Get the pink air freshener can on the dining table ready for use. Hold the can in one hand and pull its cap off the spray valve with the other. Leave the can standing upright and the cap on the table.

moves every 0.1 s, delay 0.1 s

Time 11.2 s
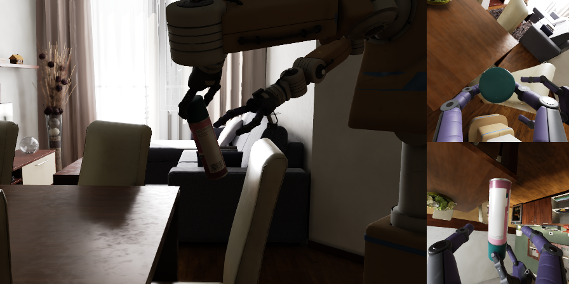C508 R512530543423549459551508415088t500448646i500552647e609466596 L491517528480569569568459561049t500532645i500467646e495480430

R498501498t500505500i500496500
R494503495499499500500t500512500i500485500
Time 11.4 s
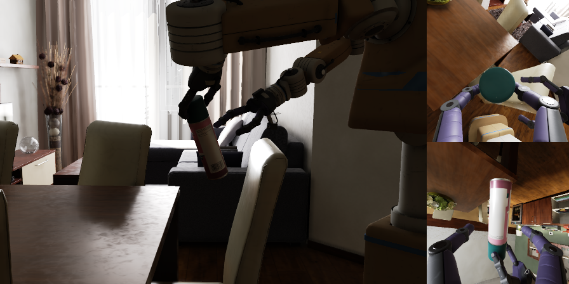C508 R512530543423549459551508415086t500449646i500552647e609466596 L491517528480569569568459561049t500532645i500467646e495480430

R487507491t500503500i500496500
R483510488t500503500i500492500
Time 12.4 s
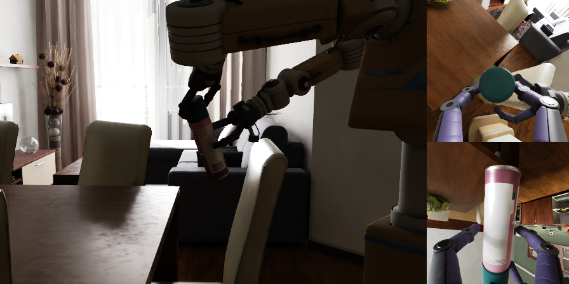C508 R499538536424548457552507415065t500459646i500541647e601478583 L491517528480569569568459561049t500532645i500467646e495480430

hold
Rt500505500i500495500
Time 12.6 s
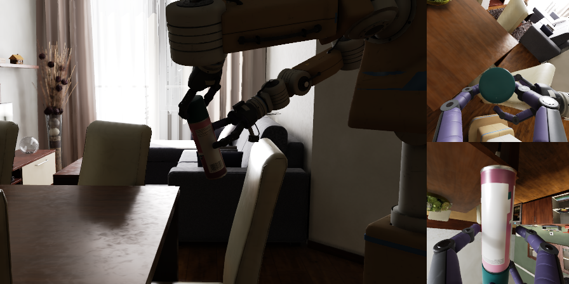C508 R499538536424548457552508415061t500461646i500539647e601478583 L491517528480569569568459561049t500532645i500467646e495480430

Rt500505500i500495500
Rt500505500i500495500
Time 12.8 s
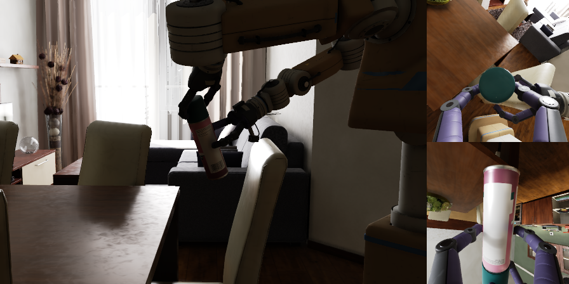C508 R499538535424548457552508415056t500464646i500536647e601478583 L491517528480569569568459561049t500532645i500467646e495480430

Rt500501500i500498500
Rt500513497i500479495
Rt500526492i500461486
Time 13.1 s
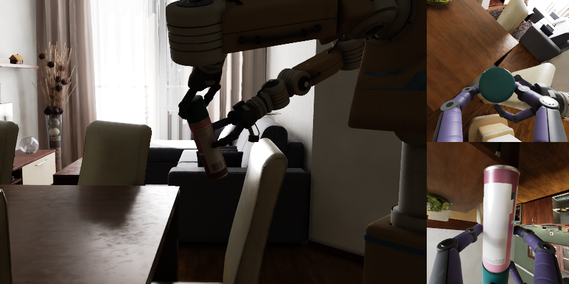C508 R499538536424548457552508415054t500465646i500536647e601478583 L491517528480569569568459561049t500532645i500467646e495480430

Rt500535486i500451477
hold
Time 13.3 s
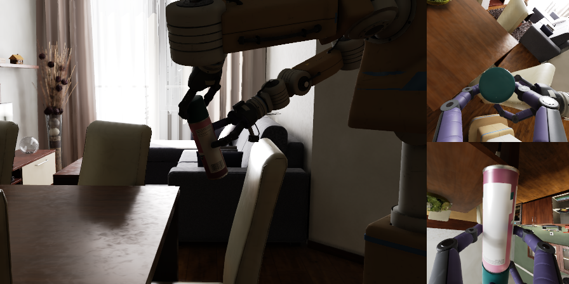C508 R499538536424548457552508415050t500467646i500533646e601478583 L491517528480569569568459561049t500532645i500467646e495480430

Rt500536486i500451476
Rt500535486
Ri500450476
L502497499
L500492498
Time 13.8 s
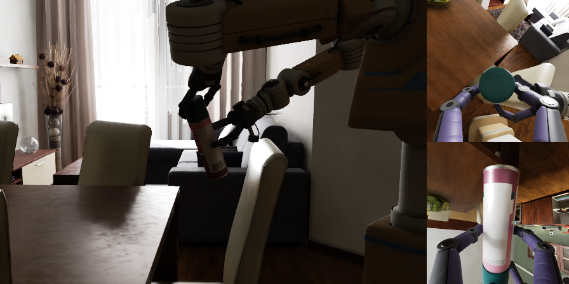C508 R499538536424548457552507415049t500468645i500533646e601478583 L491517528480569569568459561049t500532645i500467646e495480430

L498486496
L495478494
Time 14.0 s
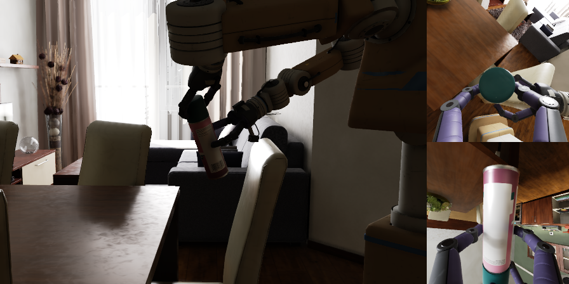C508 R499537535424548457552507415049t500468645i500533646e601478583 L490515528480569569568459561049t500532645i500467646e495479429

L495475492
L495479494e499488495
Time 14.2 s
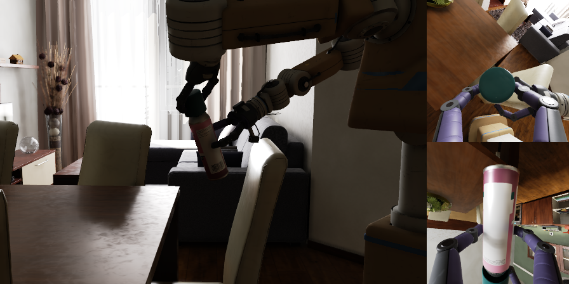C508 R499538536424549457552507415049t500468645i500533646e601478583 L489512527480569570568459561049t500532645i500467646e495478429

L497484495e500488495
L500491498
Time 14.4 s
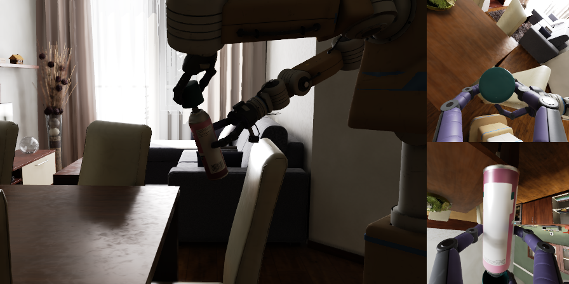C508 R499538535424549457552508415049t500468645i500533646e601478583 L488507525480569569568459561049t500532645i500467646e495475428

hold
L502499500
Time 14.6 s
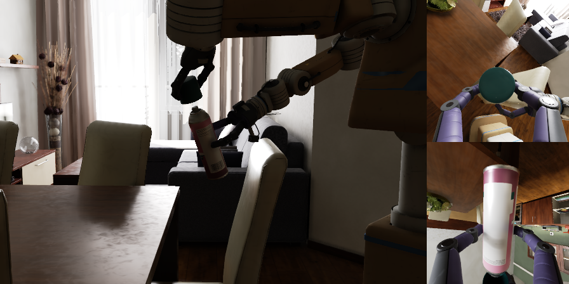C508 R499538536424548457552508415049t500468645i500533646e601478583 L487505525480569569568459561049t500532645i500467646e495473427

hold
L501498499
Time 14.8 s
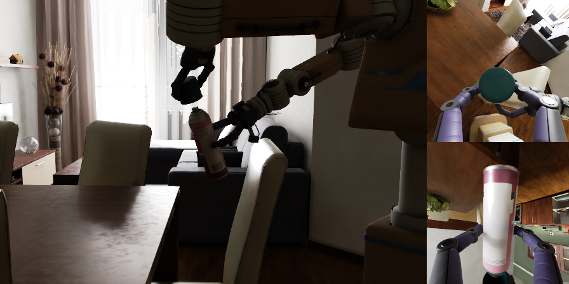C508 R499538536424549457552508415049t500468645i500533646e601478582 L487505525480569569568459561049t500532645i500467646e495473427

L496498497
L488499495499498501500
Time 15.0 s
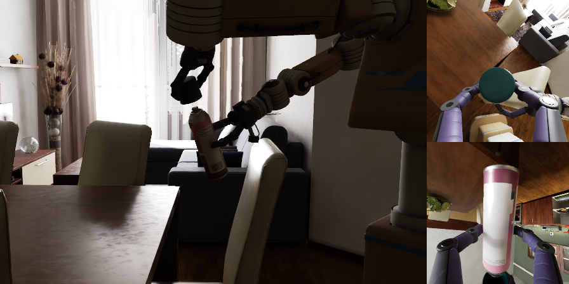C508 R499538536424548457552508415049t500468645i500533646e601478582 L487505524480569569568459561049t500532645i500467646e495473427

L477500490497496503500
L467502486496495504500
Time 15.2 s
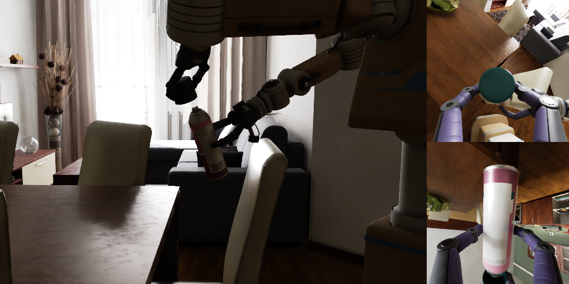C508 R499538535424548457552508415049t500468645i500533646e601478582 L483506523478570568567460563049t500532645i500467646e495473426

L460507483495494504500
L458513482494493504500
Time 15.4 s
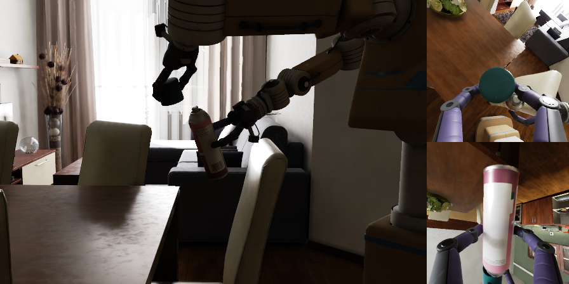C508 R499538536424548457552508415049t500468645i500533646e601478582 L474507520473571565566464566049t500532645i500467646e496473425

L458519482493492505500
L461525484493492506500
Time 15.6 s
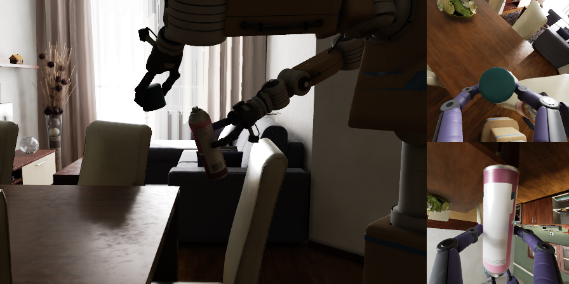C508 R499538535424549457552508415049t500468645i500533646e601478582 L464511516468573560563469571049t500532645i500467646e496473424

L466531486493492506500
L469537487493492506500
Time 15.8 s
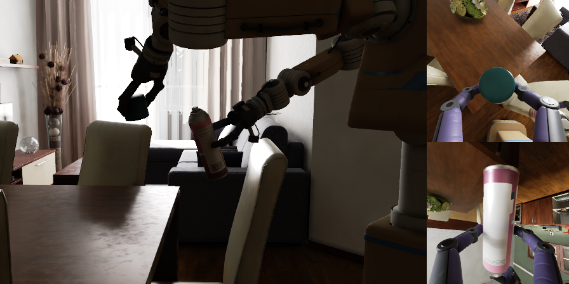C508 R499538536424549457552508415049t500468645i500533646e601478583 L455517513462575554560475576049t500532645i500467646e496474425

L474541489494492506500
L479545491494492506500
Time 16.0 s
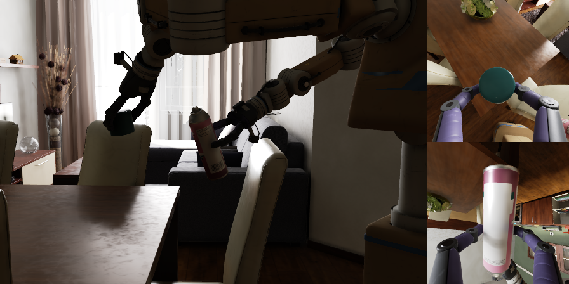C508 R499538536424549457552508415049t500468645i500533646e601478583 L446528509455576547555483582049t500532645i500467646e496479426

L483547493494493505500
L486549494495493505500
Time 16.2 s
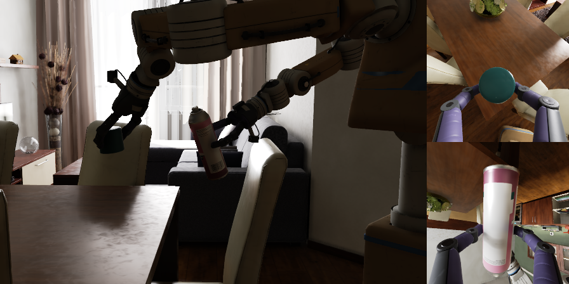C508 R499538536424549457552508415049t500468645i500533646e601478583 L442539507451577540551488585049t500532645i500467646e496483428

L490550495495494505500
L493550497496494504500
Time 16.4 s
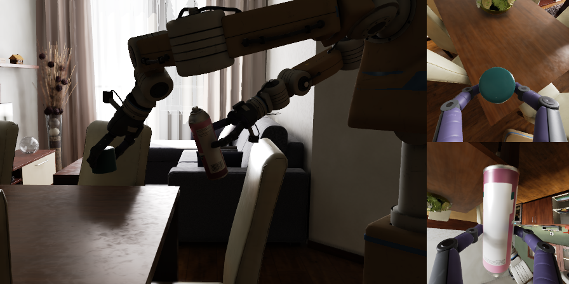C508 R499538536424549457552508415049t500468645i500533646e601478583 L439547506447577536549492587049t500532645i500467646e497485429

L494552498496495504500
L496551498497496504500e503522520
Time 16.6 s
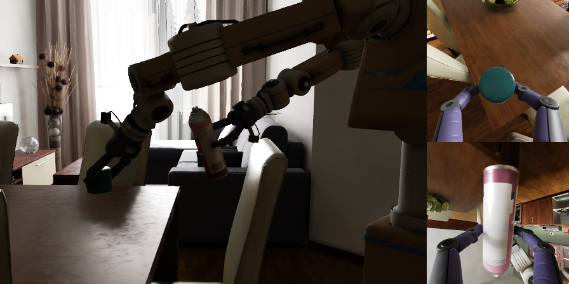C508 R499538536424549457552508415049t500468645i500533646e601478583 L437559506444577532545496589049t500532645i500467646e497490431

L498552499498497503500e502517523
L499552499e502515527
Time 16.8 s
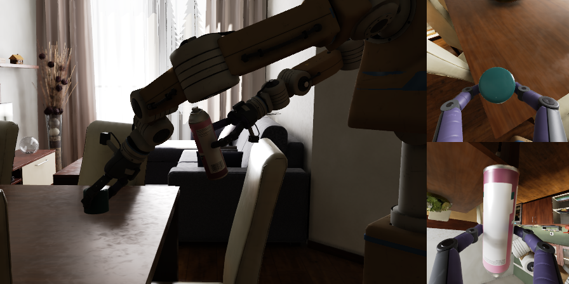C508 R499538536424549457552508415049t500468645i500533646e601478583 L435571505442576528543499590049t500532645i500467646e498494435

L500552500e504517532
L500549500e507520536
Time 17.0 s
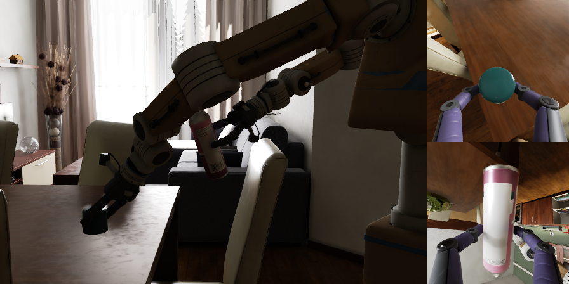C508 R499538536424549457552508415049t500468645i500533646e601478583 L435583504441576527542500591049t500532645i500467646e499497440

L501541500e509520536
L502531501e511519533
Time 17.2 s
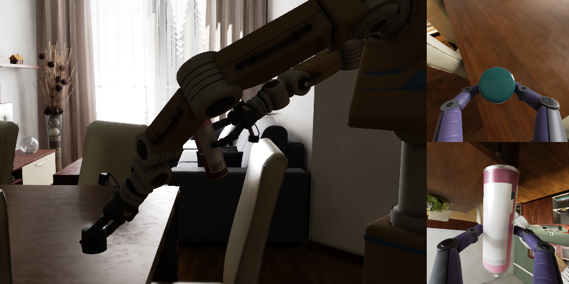C508 R499538536424549457552508415049t500468645i500533646e601478583 L434593504441576527542500591049t500532645i500467646e500501447

L503522502e511517529
L504514501i500549476e510514522
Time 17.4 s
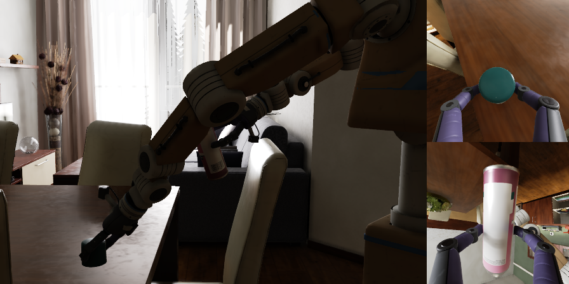C508 R499538536424549457552508415049t500468645i500533646e601478583 L434600504441576527542500591049t500532645i500467646e502505454

L503509501e510512518
L503506500
